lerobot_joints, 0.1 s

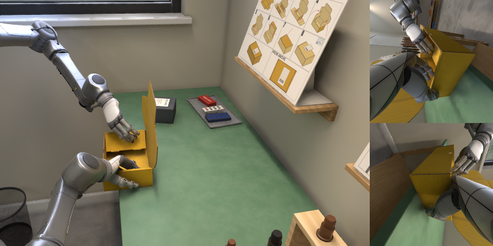R joints 32 42 -75 118 -8 -47 4, 540 -43 822, 70 -8 -71, 12 99 0, 6, tips 17 41 133, 24 63 134, 6 63 135, -12 64 131. L joints 44 69 -84 112 -17 -3 23, 568 174 868, 68 -16 -71, 16 98 -6, 38, tips 14 -24 134, 25 -81 136, 6 -77 135, -12 -77 131. Torso joints 751. Base. Camera 446 -803 1495, 28 82 -51, 95 -30 3
{"right_j1.pos": 31.7, "right_j2.pos": 41.6, "right_j3.pos": -74.9, "right_j4.pos": 117.7, "right_j5.pos": -7.7, "right_j6.pos": -46.6, "right_j7.pos": 4.4, "right_grip.pos": 6, "right_thumb_x.pos": 17.1, "right_thumb_y.pos": 41.1, "right_thumb_z.pos": 133.3, "right_index_x.pos": 24.1, "right_index_y.pos": 63.1, "right_index_z.pos": 133.9, "right_middle_x.pos": 6.1, "right_middle_y.pos": 62.9, "right_middle_z.pos": 134.9, "right_ring_x.pos": -11.7, "right_ring_y.pos": 64.1, "right_ring_z.pos": 130.5, "left_j1.pos": 44.4, "left_j2.pos": 68.7, "left_j3.pos": -83.8, "left_j4.pos": 112.1, "left_j5.pos": -16.7, "left_j6.pos": -2.7, "left_j7.pos": 22.9, "left_grip.pos": 37, "left_thumb_x.pos": 14.2, "left_thumb_y.pos": -24.3, "left_thumb_z.pos": 134.4, "left_index_x.pos": 25.0, "left_index_y.pos": -80.6, "left_index_z.pos": 135.7, "left_middle_x.pos": 6.2, "left_middle_y.pos": -77.0, "left_middle_z.pos": 135.5, "left_ring_x.pos": -11.9, "left_ring_y.pos": -77.4, "left_ring_z.pos": 131.1, "t1.pos": 750.9, "forward.pos": 0.0, "left.pos": 0.0, "turn_left.pos": 0.0}

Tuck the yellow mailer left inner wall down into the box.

{"right_j1.pos": 30.0, "right_j2.pos": 41.0, "right_j3.pos": -74.5, "right_j4.pos": 115.8, "right_j5.pos": -11.1, "right_j6.pos": -44.8, "right_j7.pos": 4.3, "right_grip.pos": 0, "right_thumb_x.pos": 18.1, "right_thumb_y.pos": 50.0, "right_thumb_z.pos": 130.3, "right_index_x.pos": 23.8, "right_index_y.pos": 61.6, "right_index_z.pos": 133.9, "right_middle_x.pos": 6.0, "right_middle_y.pos": 60.1, "right_middle_z.pos": 133.9, "right_ring_x.pos": -11.7, "right_ring_y.pos": 63.8, "right_ring_z.pos": 130.4, "left_j1.pos": 39.8, "left_j2.pos": 66.4, "left_j3.pos": -81.5, "left_j4.pos": 111.6, "left_j5.pos": -19.8, "left_j6.pos": -7.9, "left_j7.pos": 21.0, "left_grip.pos": 36, "left_thumb_x.pos": 13.8, "left_thumb_y.pos": -24.0, "left_thumb_z.pos": 134.4, "left_index_x.pos": 25.8, "left_index_y.pos": -79.4, "left_index_z.pos": 135.8, "left_middle_x.pos": 6.4, "left_middle_y.pos": -77.1, "left_middle_z.pos": 135.8, "left_ring_x.pos": -11.9, "left_ring_y.pos": -77.4, "left_ring_z.pos": 131.1, "t1.pos": 749.9, "forward.pos": -0.1, "left.pos": -0.1, "turn_left.pos": 0.0}
